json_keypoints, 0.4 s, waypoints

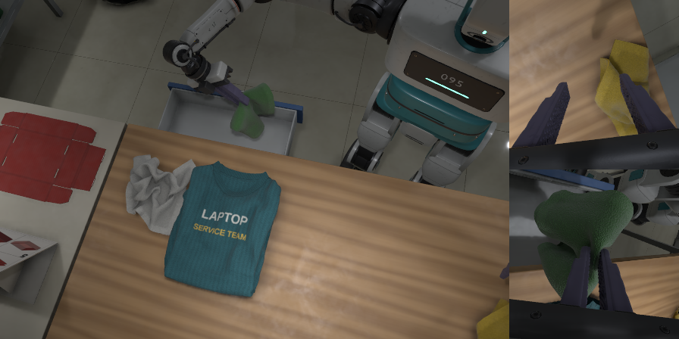R 310 -485 948, -21 52 -83, -30 77 56, 12. L 383 375 974, 11 9 -99, 2 100 9, 68. Base. Camera 741 -12 2072, -22 -27 -94, -55 83 -10
{"right": {"points": [334.8, -546.7, 1047.9, 315.0, -496.9, 939.4, 305.3, -472.2, 957.2]}, "left": {"points": [369.7, 364.5, 1092.6, 383.2, 419.3, 977.9, 381.9, 331.4, 969.7]}, "base": [0.0, 0.0, 0.000]}

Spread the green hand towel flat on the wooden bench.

{"right": {"points": [338.7, -557.1, 1044.8, 312.6, -491.5, 946.8, 305.3, -472.8, 965.1]}, "left": {"points": [369.7, 364.5, 1092.8, 383.3, 419.2, 978.0, 381.9, 331.3, 969.9]}, "base": [-0.1, 0.0, 0.000]}
